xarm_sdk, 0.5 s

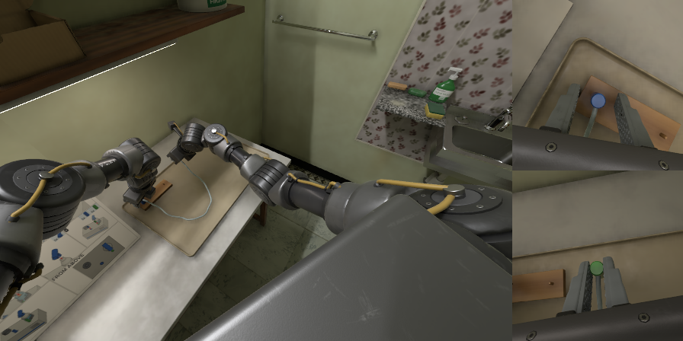R 764 -49 102, 57 36 -74, 53 -85 0, 15. L 678 126 42, 30 30 -90, 71 -71 0, 43. Base. Head -31 50. Camera 116 -40 684, 55 -33 -77, -51 -86 0
right.set_servo_cartesian([763.8, -48.7, 101.6, -180.0, -42.4, 32.1])
right.set_gripper_position(113)
left.set_servo_cartesian([677.5, 126.2, 42.0, -179.8, -25.4, 44.8])
left.set_gripper_position(328)
base.move(0.0, 0.0, 0.0)
head.move(-30.9, 50.1)

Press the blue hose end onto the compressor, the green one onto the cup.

right.set_gripper_position(65)
left.set_servo_cartesian([677.8, 126.1, 41.4, -179.9, -25.4, 44.8])
left.set_gripper_position(87)
